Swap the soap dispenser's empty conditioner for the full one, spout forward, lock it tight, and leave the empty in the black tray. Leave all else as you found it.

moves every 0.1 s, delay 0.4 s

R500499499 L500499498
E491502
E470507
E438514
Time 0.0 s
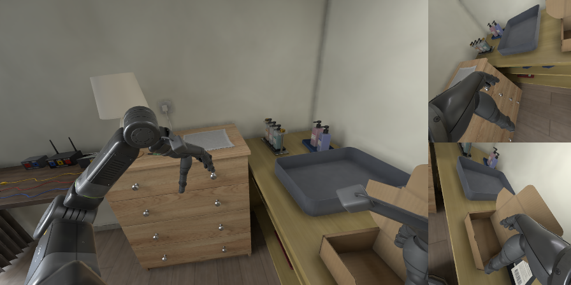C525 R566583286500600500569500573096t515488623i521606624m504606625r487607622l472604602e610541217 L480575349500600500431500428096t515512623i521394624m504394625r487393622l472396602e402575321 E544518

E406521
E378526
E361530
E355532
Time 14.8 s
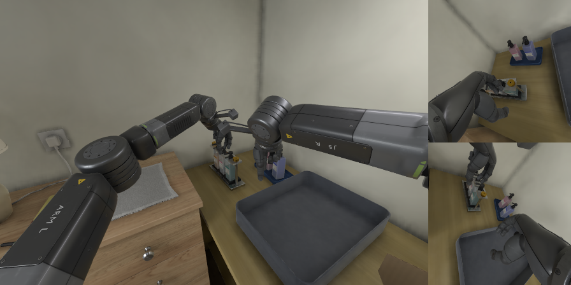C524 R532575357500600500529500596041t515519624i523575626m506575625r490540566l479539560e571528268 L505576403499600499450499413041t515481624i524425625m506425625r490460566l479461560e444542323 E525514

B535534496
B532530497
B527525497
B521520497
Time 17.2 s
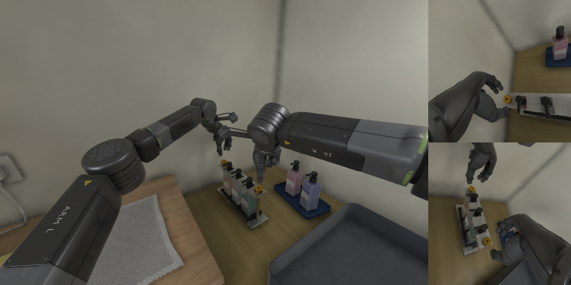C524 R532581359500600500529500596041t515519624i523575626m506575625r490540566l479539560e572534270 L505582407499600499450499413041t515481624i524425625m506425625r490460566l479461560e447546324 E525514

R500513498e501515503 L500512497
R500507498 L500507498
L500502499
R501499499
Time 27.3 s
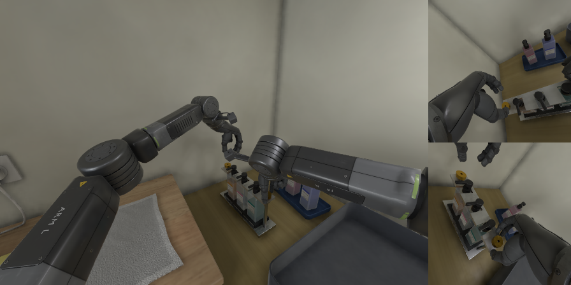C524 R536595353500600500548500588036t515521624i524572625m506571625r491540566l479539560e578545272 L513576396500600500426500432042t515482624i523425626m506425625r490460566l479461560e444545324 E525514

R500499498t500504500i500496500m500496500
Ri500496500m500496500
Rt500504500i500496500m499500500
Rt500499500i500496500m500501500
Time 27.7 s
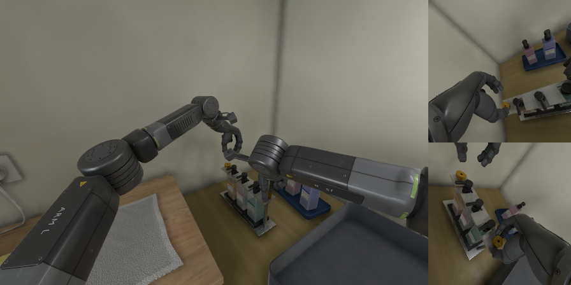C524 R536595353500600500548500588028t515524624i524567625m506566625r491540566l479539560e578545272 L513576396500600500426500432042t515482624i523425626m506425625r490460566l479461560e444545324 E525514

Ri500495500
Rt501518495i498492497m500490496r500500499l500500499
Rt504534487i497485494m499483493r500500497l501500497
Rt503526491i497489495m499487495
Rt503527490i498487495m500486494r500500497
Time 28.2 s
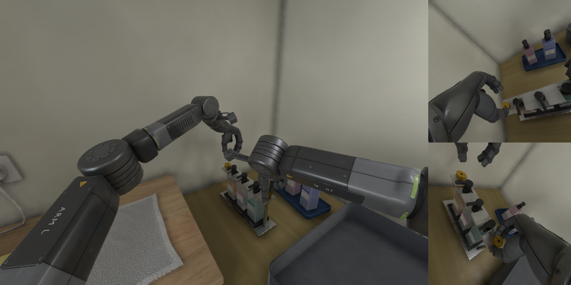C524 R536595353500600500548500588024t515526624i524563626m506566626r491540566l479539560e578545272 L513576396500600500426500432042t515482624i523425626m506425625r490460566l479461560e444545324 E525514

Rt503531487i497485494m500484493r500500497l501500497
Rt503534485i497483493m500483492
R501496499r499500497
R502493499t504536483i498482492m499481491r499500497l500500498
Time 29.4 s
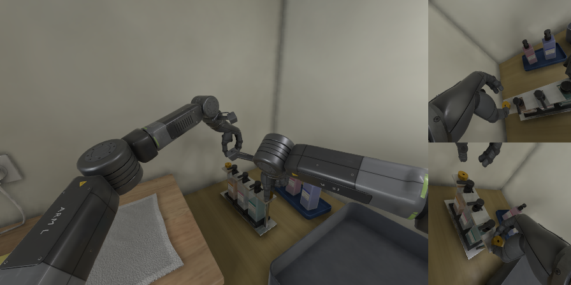C524 R538594354500600500543500590018t517529624i523561625m507563625r490540558l479540552e580545271 L513576396500600500426500432042t515482624i523425626m506425625r490460566l479461560e444544323 E525514

R519495501500495499500t500544475i501473488r499501499l500501500
R519496501501496499500
R520496502501496499500t497544475r499502499
R519497502501495499500
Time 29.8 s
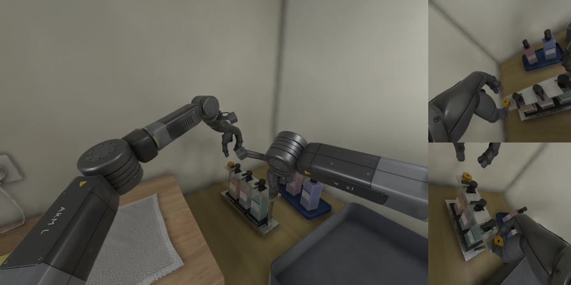C524 R542594355499600500535500594018t520530624i518564625m505562625r490541557l478541551e585546269 L513576395500600500426500432042t515482624i523425626m506425625r490460566l479461560e444544323 E525514

R520497502501495499500t494543475i497474488
R519498501501495499500
R520498501501495499500t493542476m499477486
R521499501501496498500t493541477i498471486m499475485
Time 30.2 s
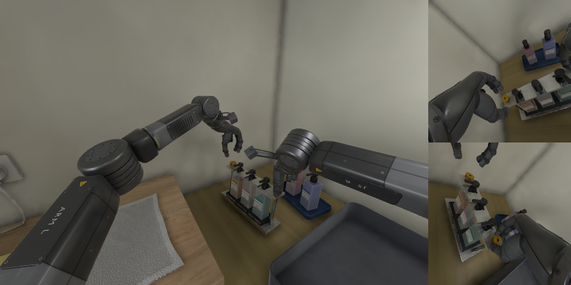C524 R548593357499600500526501596017t523531623i523564625m506562625r489543556l478542551e588547267 L513576396500600500426500432042t515482624i523425626m506425625r490460566l479461560e444544323 E525514

R521499501501496498500t493540478i499469486
R519499501501496498500t492539478i497470487
R516499499t503541476i493474489m498473485
hold
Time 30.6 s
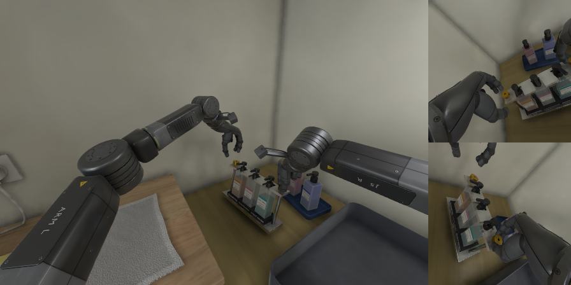C524 R552593358498600500519501598017t521533622i521566626m506564626r489543556l478542551e591548266 L513576396500600500426500432042t515482624i523425626m506425625r490460566l479461560e445544323 E525514

hold
Rt503539477i501469487
Rt496537478i503467486m500474485
Rt490536479m500477486
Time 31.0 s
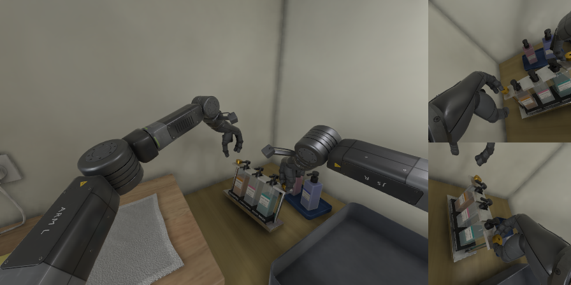C524 R555593359499600500514500599018t519535622i519569626m506567627r489543556l478542551e593549265 L513576395500600500426500432042t515482624i523425626m506425625r490460566l479461560e445544323 E525514

Rm500482489
Rt488534480i497465485m501491495
hold
Rt486534480m500493496
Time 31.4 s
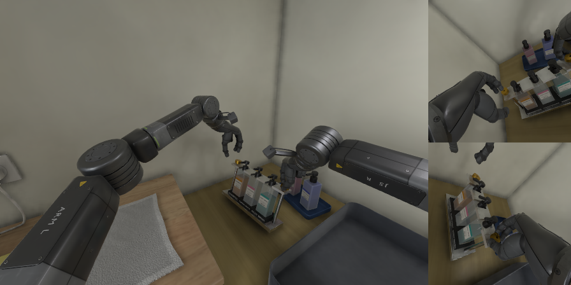C524 R555593359499600500514500599008t530539620i524571627m505553621r489543556l478542551e593549265 L513576396500600500426500432042t515482624i523425626m506425625r490460566l479461560e444544323 E525514

hold
Rt485535479
hold
Rt485536478m501492495
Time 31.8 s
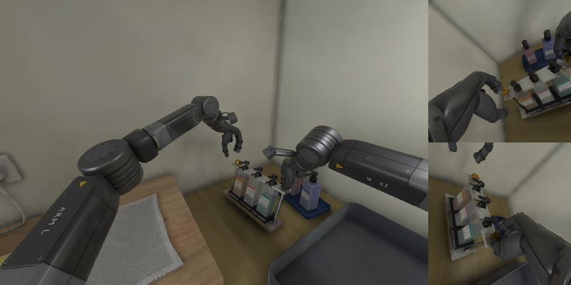C524 R556593359500600500514500599008t531538620i524570627m505551620r489543556l478542551e593549266 L513576396500600500426500432042t515482624i523425626m506425625r490460566l479461560e444545324 E525514

hold
hold
Rt484536478m500492496
hold
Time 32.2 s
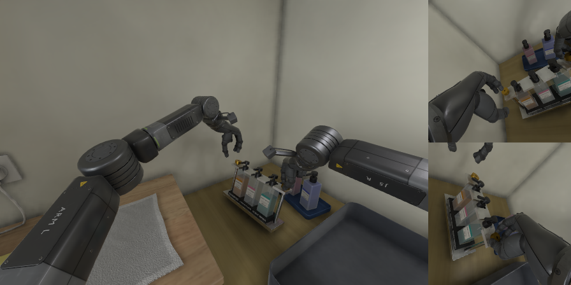C524 R556593359500600500514500599008t530538621i524571627m504552620r489543556l478542551e592549266 L513576396500600500426500432042t515482624i523425626m506425625r490460566l479461560e444545324 E525514

hold
hold
hold
hold
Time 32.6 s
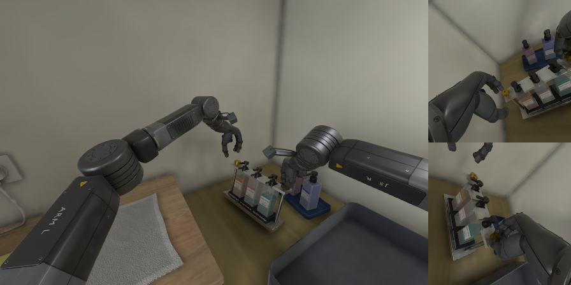C524 R556593359500600500514500599009t530538621i525570627m505552621r489543556l478542551e592549266 L513576396500600500426500432042t515482624i523425626m506425625r490460566l479461560e444545324 E525514

hold
hold
hold
hold
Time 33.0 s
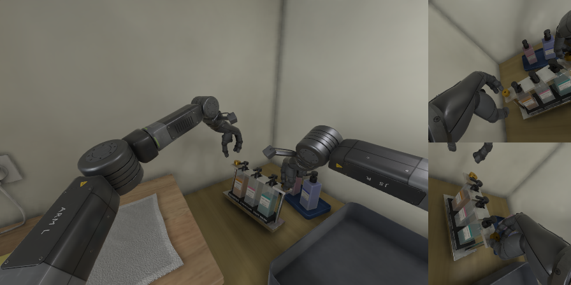C524 R556593359500600500514500599009t530537621i525570627m505552621r489543556l478542551e592549266 L513576396500600500426500432042t515482624i523425626m506425625r490460566l479461560e444545324 E525514

hold
hold
hold
hold
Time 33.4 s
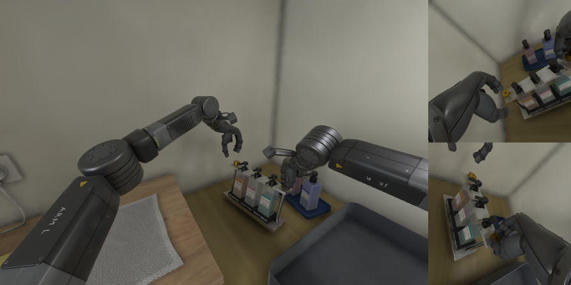C524 R556593359500600500514500599009t530537621i525570627m505552621r489543556l478542551e592549266 L513576396500600500426500432042t515482624i523425626m506425625r490460566l479461560e444545324 E525514

hold
hold
hold
hold
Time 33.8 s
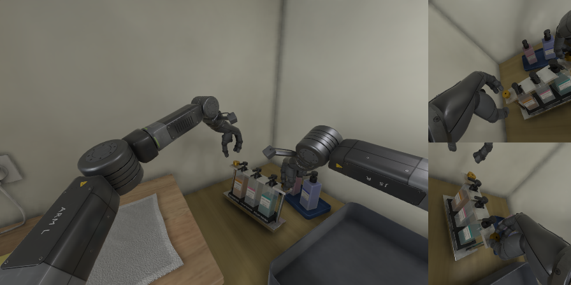C524 R556593359500600501514499599009t530537621i525570627m505552621r489543556l478542551e592549266 L513576396500600500426500432042t515482624i523425626m506425625r490460566l479461560e444545324 E525514

hold
hold
hold
hold
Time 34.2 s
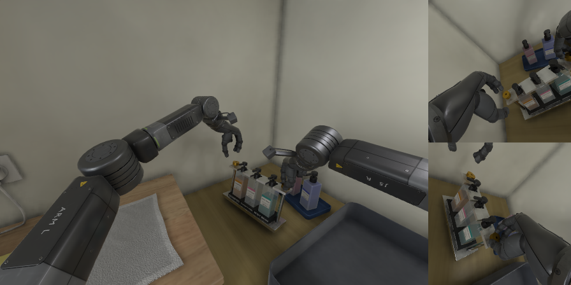C524 R556593359501600501514499599010t529537621i525570626m505552621r489543556l478542551e592549266 L513576396500600500426500432042t515482624i523425626m506425625r490460566l479461560e444545324 E525514

Rt485538476m500493496
hold
hold
hold
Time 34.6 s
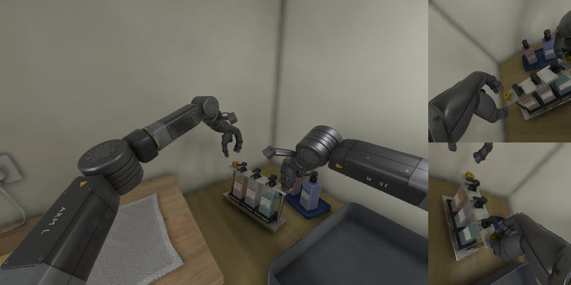C524 R556593359501600501514499599010t529536622i525570626m505552620r489543556l478542551e592549266 L513576396500600500426500432042t515482624i523425626m506425625r490460566l479461560e444545324 E525514

R504499499m501491496
R504498499
R503497499
R503497499
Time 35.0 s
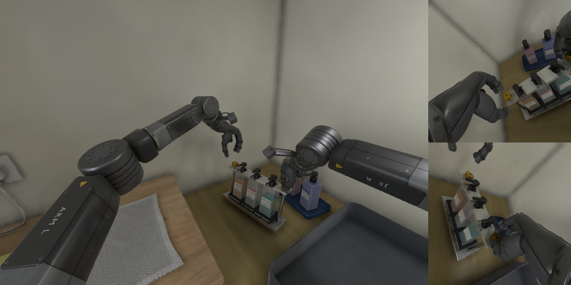C524 R556593359500600501514499599010t528536622i525570626m504553620r489543556l478542551e592549266 L513576396500600500426500432042t515482624i523425626m506425625r490460566l479461560e444545324 E525514

hold
R503496499
hold
hold
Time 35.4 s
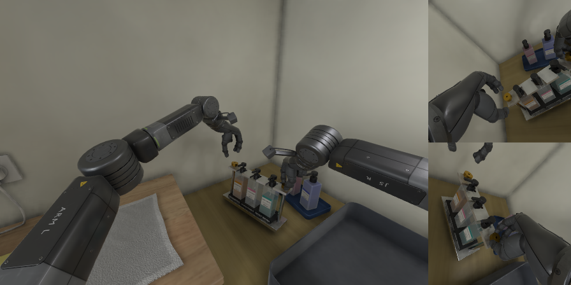C524 R556592359501600500514500599011t527536622i526570626m505553621r489543556l478542551e592549266 L513576396500600500426500432042t515482624i523425626m506425625r490460566l479461560e444545324 E525514

hold
hold
hold
hold
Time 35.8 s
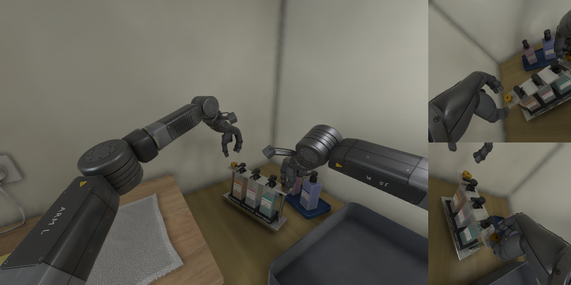C524 R556592359501600500514500599011t526536622i526570626m505554621r489543556l478542551e592548265 L513576396500600500426500432042t515482624i523425626m506425625r490460566l479461560e444544324 E525514

hold
hold
hold
hold
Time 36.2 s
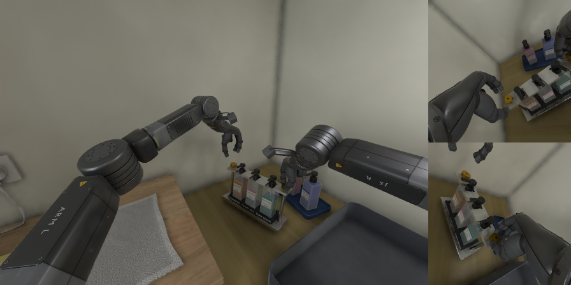C524 R556592359501600500514500599012t526535622i526570626m504554622r489543556l478542551e592548265 L513576396500600500426500432042t515482624i523425626m506425625r490460566l479461560e444544324 E525514

hold
hold
hold
hold
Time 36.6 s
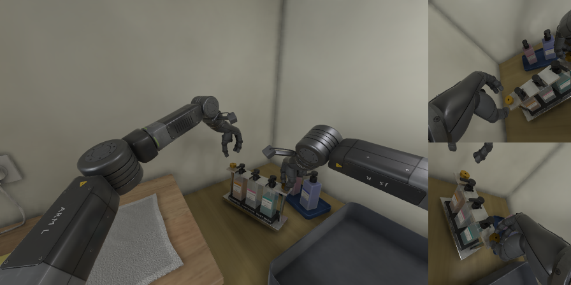C524 R556592359501600500515500599012t525535622i526570626m504554622r489543556l478542551e592548265 L513576396500600500426500432042t515482624i523425626m506425625r490460566l479461560e444544324 E525514

Rt489540476i493465484m501489494
hold
hold
Rt510538477i493467487m499488493
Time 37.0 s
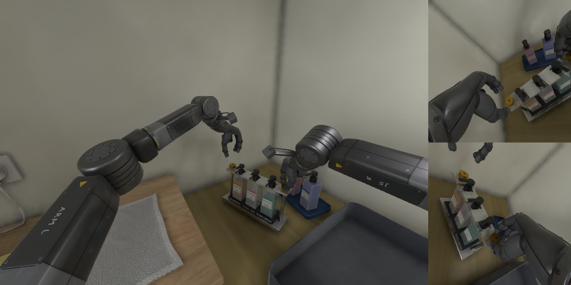C524 R556592359501600500515500599012t525535622i526570626m504554622r489543556l478542551e592548265 L513576396500600500426500432042t515482624i523425626m506425625r490460566l479461560e444544324 E525514

Rt510529482i498490497m497482491
R500498499t504485507i503517508m499505503r500499502l501499502
Rt502490507i502511506m501501503r501497510l501497509
Rt501493506i500506505m501500503
